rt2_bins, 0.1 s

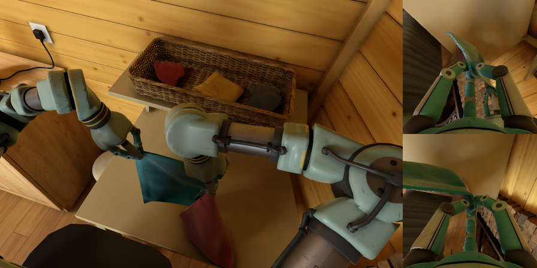R 410 -157 333, 20 -24 -95, -19 -96 20, 3, tips 0 -1 146, 10 10 148, -9 8 147. L 409 53 334, 12 -39 -91, 99 3 12, 0, tips 0 12 147, 5 -2 149, -4 -2 148. Base. Camera 118 -174 874, 60 13 -79, 29 -95 7

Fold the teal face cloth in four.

0 127 129 128 128 128 128 165 128 128 128 128 128 128 128 128 128 128 129 128 128 128 128 151 128 128 128 128 128 128 128 128 128 128 128 128
